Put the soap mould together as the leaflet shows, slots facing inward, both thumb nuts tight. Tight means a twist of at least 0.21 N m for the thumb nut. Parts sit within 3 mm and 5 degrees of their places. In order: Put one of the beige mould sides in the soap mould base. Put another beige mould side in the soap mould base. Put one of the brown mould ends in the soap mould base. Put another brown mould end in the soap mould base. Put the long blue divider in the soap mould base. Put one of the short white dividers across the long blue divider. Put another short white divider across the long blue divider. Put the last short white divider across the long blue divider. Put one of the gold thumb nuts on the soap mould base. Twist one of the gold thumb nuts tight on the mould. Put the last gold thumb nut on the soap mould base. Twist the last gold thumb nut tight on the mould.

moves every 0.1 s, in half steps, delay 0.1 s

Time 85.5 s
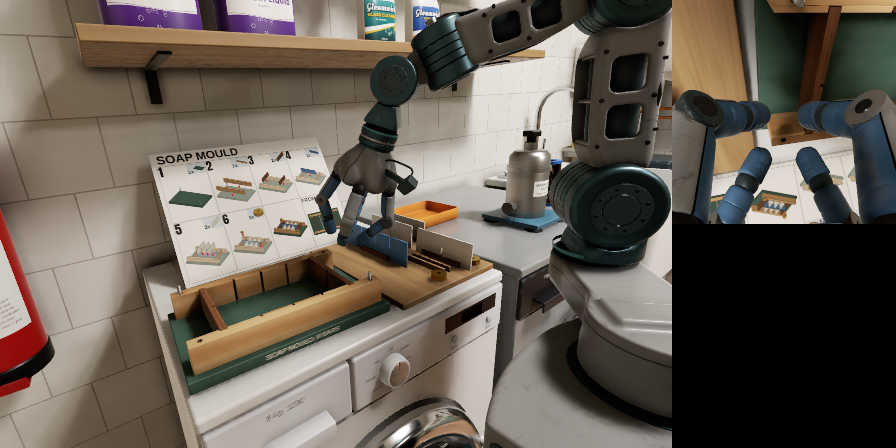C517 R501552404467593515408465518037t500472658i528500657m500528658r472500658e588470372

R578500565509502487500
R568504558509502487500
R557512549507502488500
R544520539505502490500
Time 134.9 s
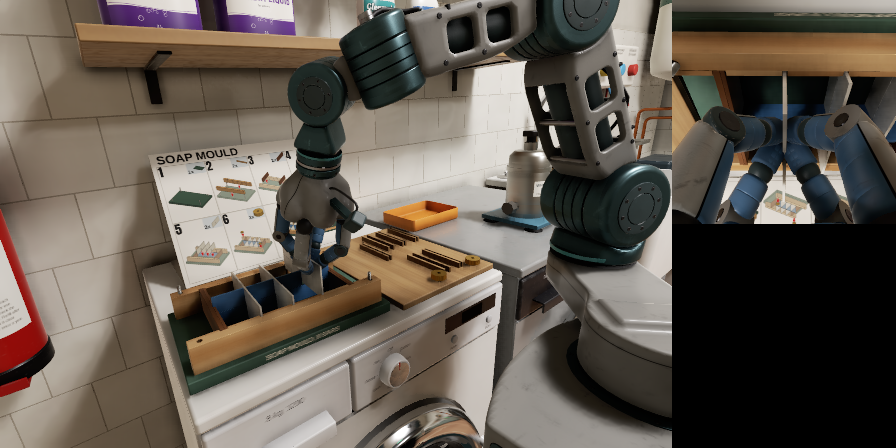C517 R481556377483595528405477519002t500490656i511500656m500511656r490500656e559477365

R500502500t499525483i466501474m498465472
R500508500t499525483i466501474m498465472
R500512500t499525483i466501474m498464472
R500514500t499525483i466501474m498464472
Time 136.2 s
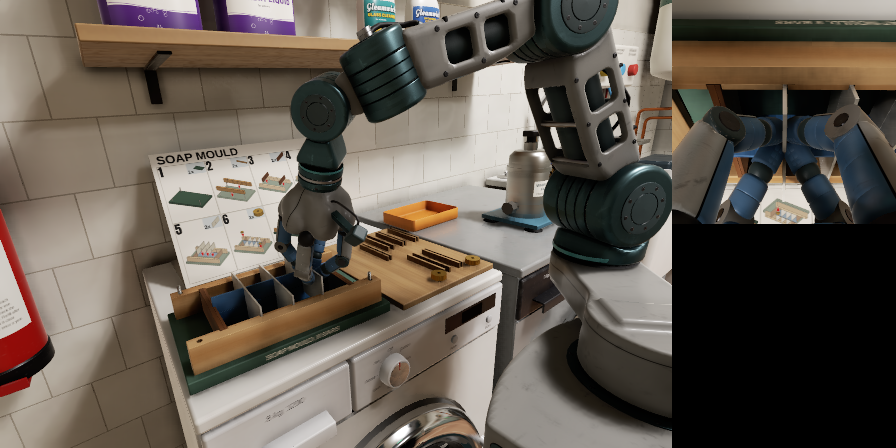C517 R481562377483595528405477519002t500490656i511500656m500511656r490500656e558478364

R500518500t499525483i466501474m497464471r533501474
R500508500t499525483i466501474m497464471r533501474
Rt499525483i466501474m497464471r534501473
Rt499525483i466501474m497464471r534501473
Rt499525483i466501474m497464471r534501473
Rt500513493i481500489m498480488r519500489
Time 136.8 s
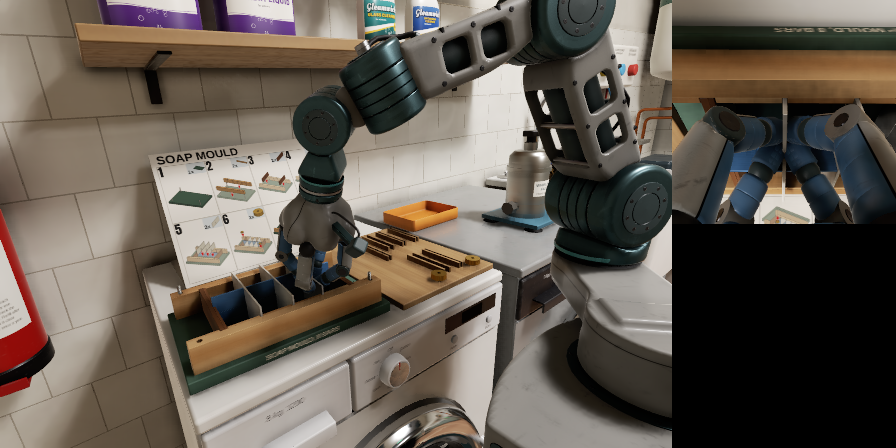C517 R481564377482595527405477519005t500488657i513500657m500513657r488500657e558478364

Rt500499500i499500500m500500501r499500500
Rt500498500i502500500m500502500r498500500
Rt500496500i504500500m500504500r496500500
Rt500491500i509500500m500509500r491500500
Rt500489500i511500500m500511500r489500500
hold
Rt500496501i503500501m500503501r496500501
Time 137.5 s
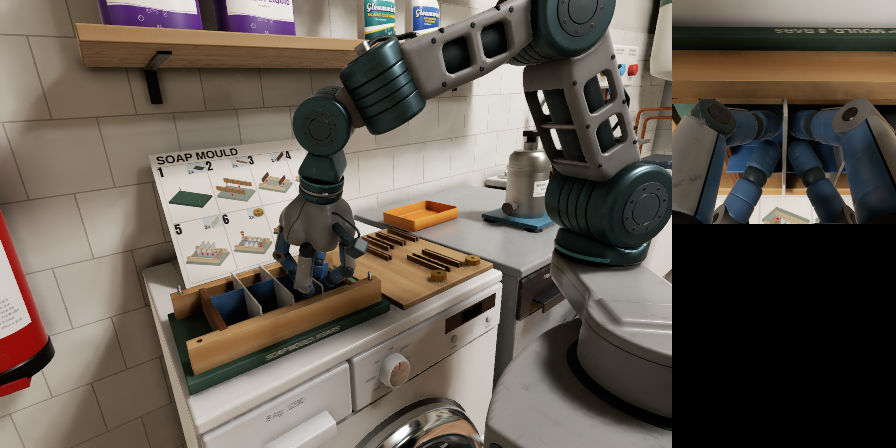C517 R481564377483595528405477519020t500480657i520500657m500520657r481500657e558478364

R500494500t500500501
R500486500
R500474500
R500462502
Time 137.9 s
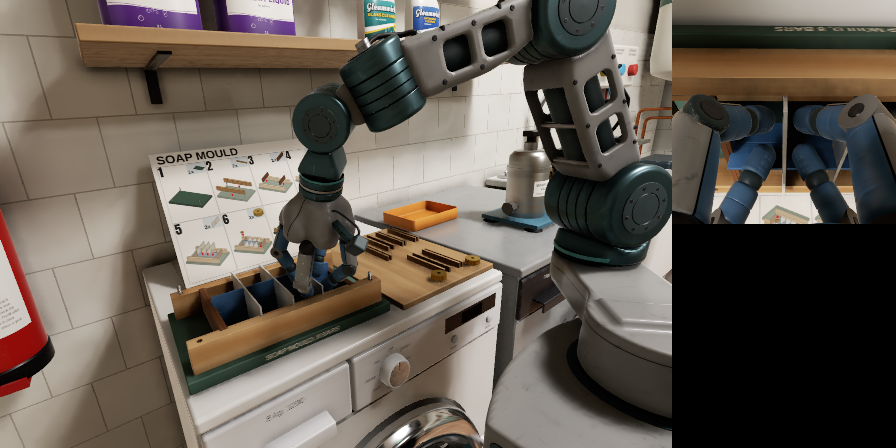C517 R481562377483595527405477519027t500477657i523500658m500523658r477500658e559478365

R508456504498496502500
R525458509496492504500
R545468519492488506500
R564482526491482509500
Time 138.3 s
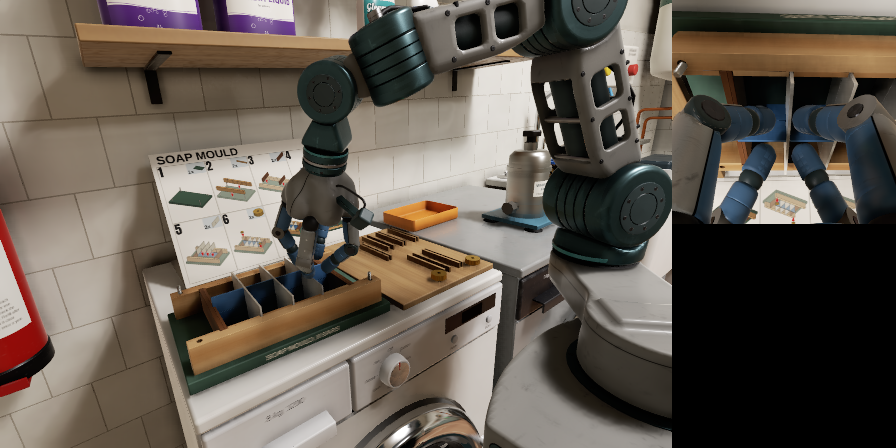C517 R483554378480595526405475517027t500477657i523500658m500523658r477500658e564475366

R580492533488476507500
R592496536488474505500
R601500540490472499500
R605502542490470493500
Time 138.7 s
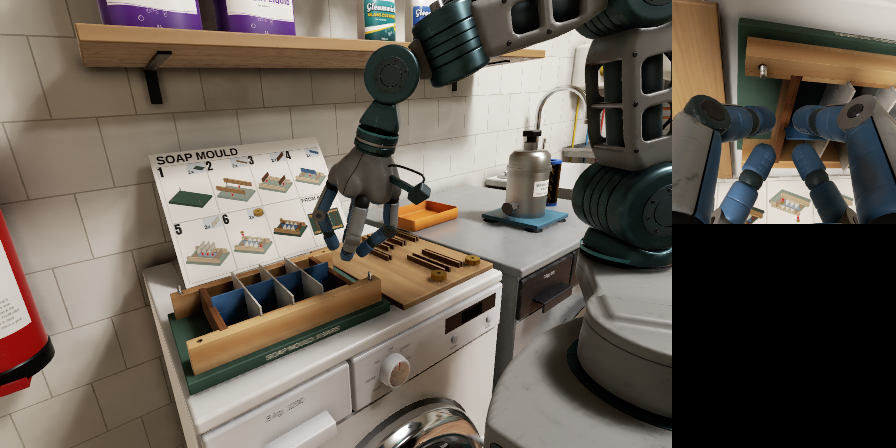C517 R499552384472595515404471503027t500477657i523500658m500523658r477500658e586471368

R603508542491472485500
R599518540493474478500
R591528539494474474500
R582540535496476470500
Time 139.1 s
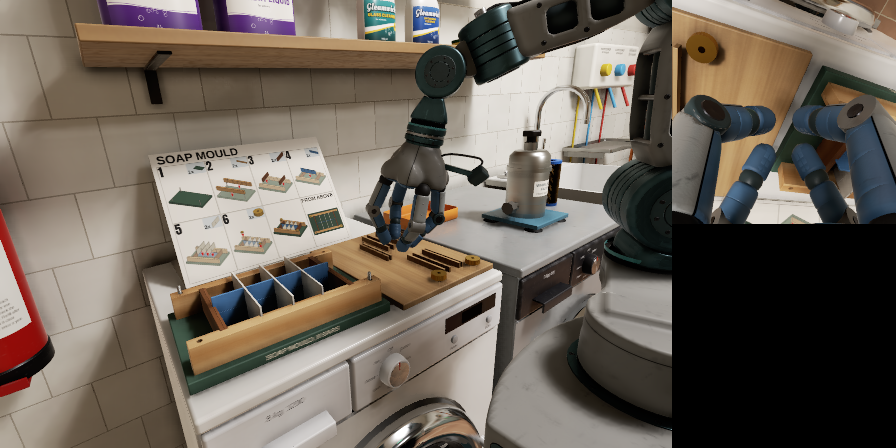C517 R524555393481598503403482482026t500477657i523500658m500523658r477500658e600471365

R566544528498482472500
R547544519499488478500
R531538512499492484500
R512528505
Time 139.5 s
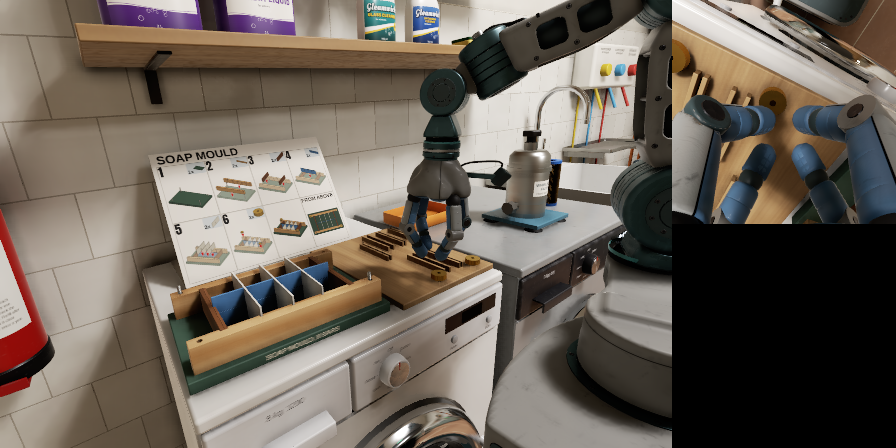C517 R536563398496600500404496471026t500477658i523500658m500523658r477500658e598471367

R502516502
R500506500
hold
hold
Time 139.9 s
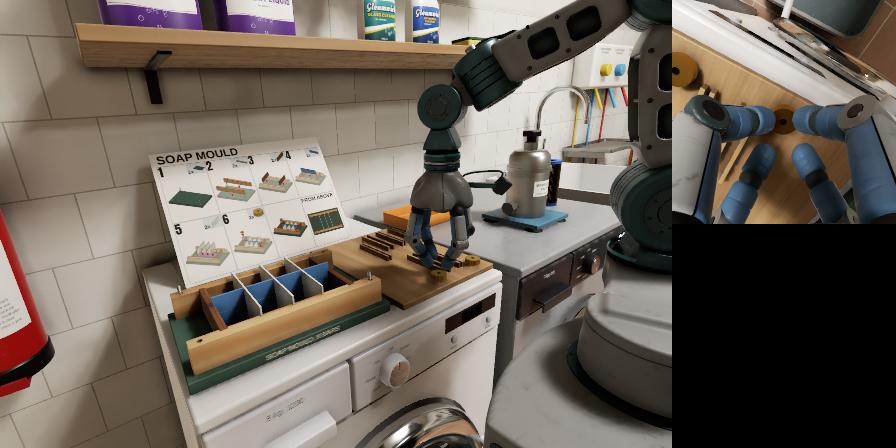C517 R538567399500600499405500469026t500477657i523500658m500523658r477500658e596471368

R500510500t500494500i505500500m500505500r495500500
R500522502
R500532502i505500500
R498532500
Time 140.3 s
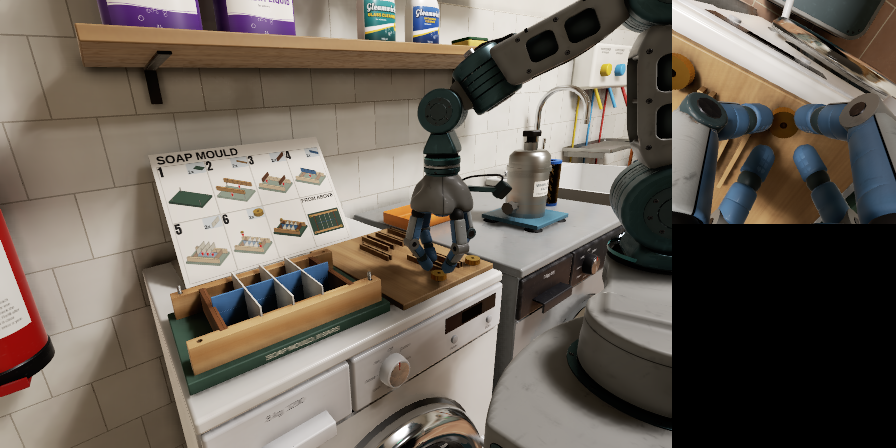C517 R538570399500600500405500469035t500472658i527500658m500527658r473500658e594471369

R498524500
R500516500e494508498
hold
Rm500501500
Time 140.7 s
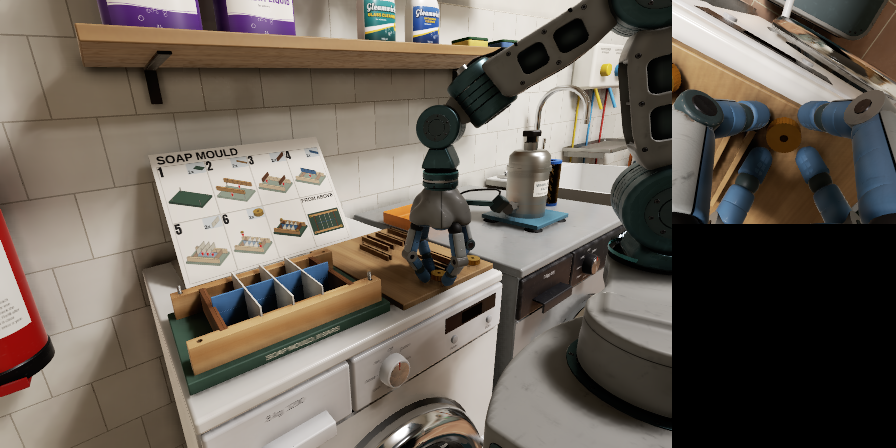C517 R538575399500600500405500469037t500471658i528500658m500528658r472500658e592472370

hold
Rr499500500
Rt500505500i494500500m500495500r505500500
hold
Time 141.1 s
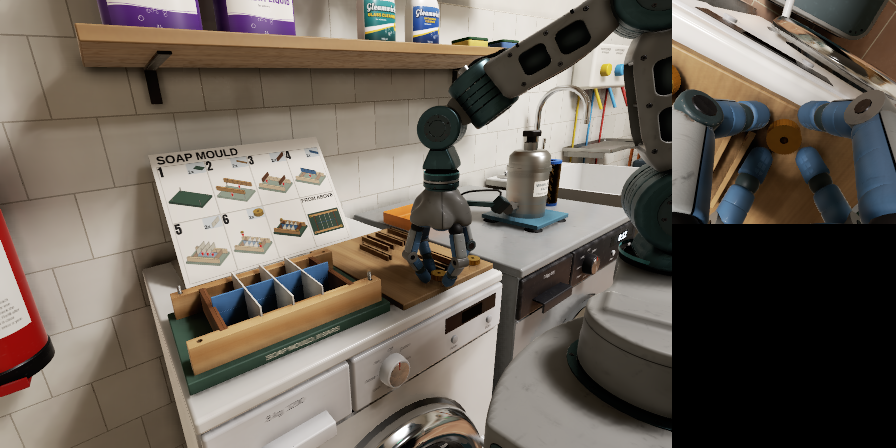C517 R538575399500600500405500469037t500471657i528500658m500528658r472500658e592473369

Rt500505500m500494500r505500500
Rt500501499i498500499m500498499r501500499
Rt500510496i485500493m500483493r515500493
Rt500515493i477500489m500476488r522500489
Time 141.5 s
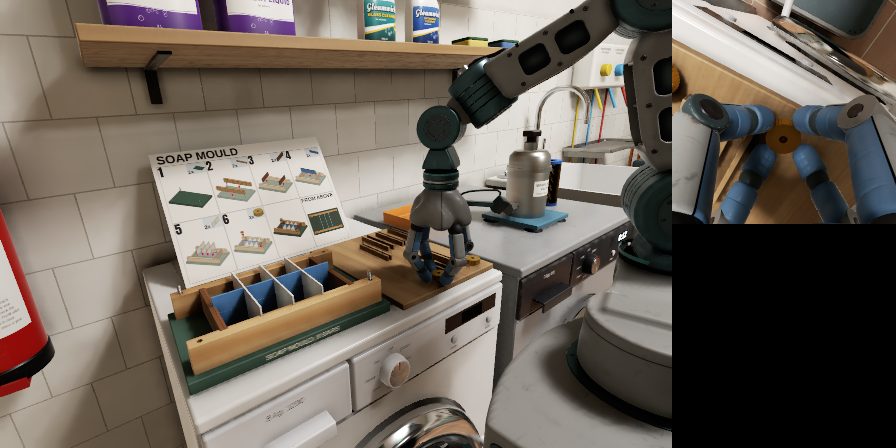C517 R538575399500600500405499469028t500476657i523500657m500524658r477500657e592473369

R500498500t500516493i475500487m500475487r525500487
R498488500t500515492m500477487
R496474498500496500500t500514493i477500487m500479488r523500488
R484458497500488500500i478500488m500480489r521500489
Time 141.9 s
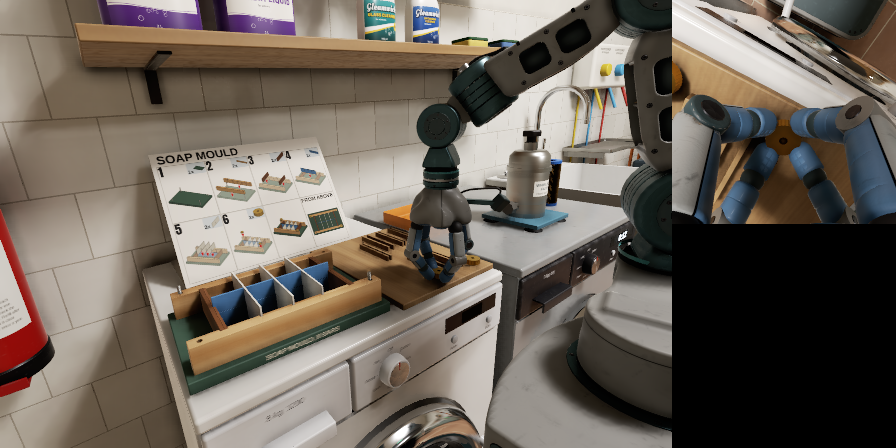C517 R538573399500600500405500469021t500479656i520500657m500520656r480500656e593472369

R470446494500480500500t500513494
R453438491500470500500i479500488
R441438488500462500500
R427448486500452498500t500512494i479500489m500481490r520500489
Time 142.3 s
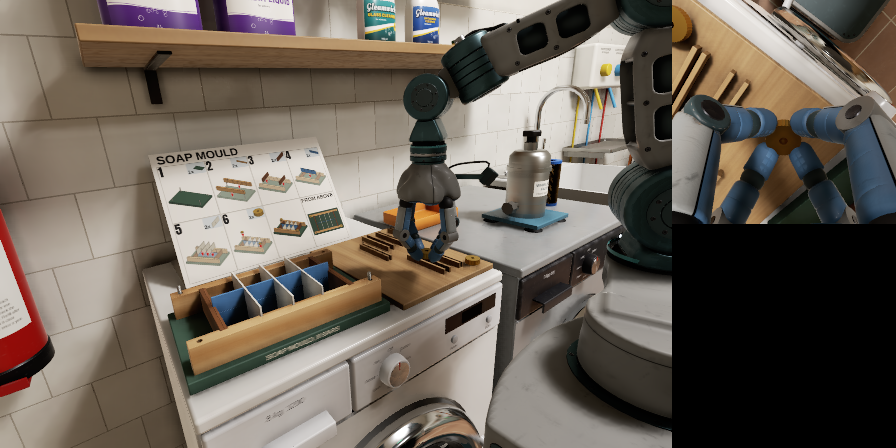C517 R528559397499600500414499449021t500479656i520500656m500520656r480500656e591472370

R415464483500444498500
R405480482500436500500
R398494478500430500500
R390500479500426500500
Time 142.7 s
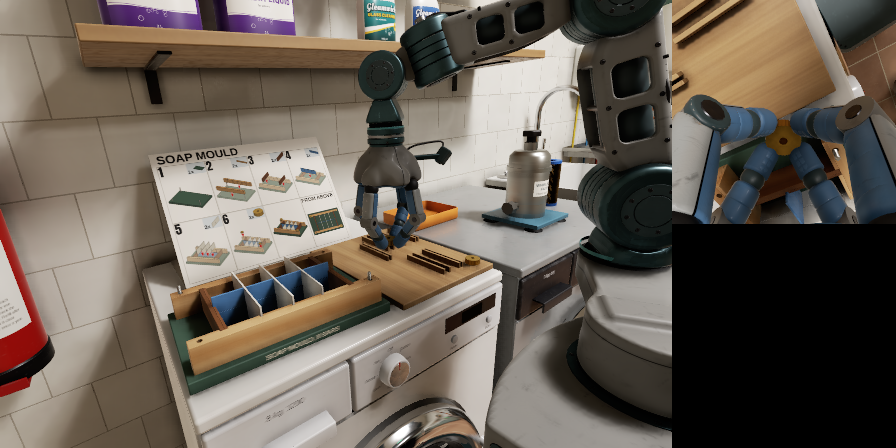C517 R511554394500600499441500419022t500479656i520500657m500520656r480500656e581473373

R384500477500424502500
R382500475500422502500
R380500475500420502500
R378502475500418502500e394536503
